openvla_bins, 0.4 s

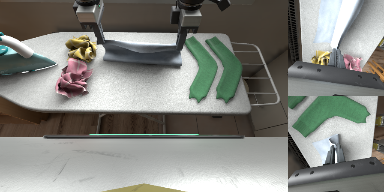R 122 -177 469, 1 55 84, 0 84 -55, 8. L -149 -199 477, 0 49 87, 0 87 -49, 2. Base. Head 0 66. Camera 1326, 0 -41 -91

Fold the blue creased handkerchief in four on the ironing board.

128 152 113 131 128 128 14 127 151 113 129 128 128 0 128 128 128 128 128
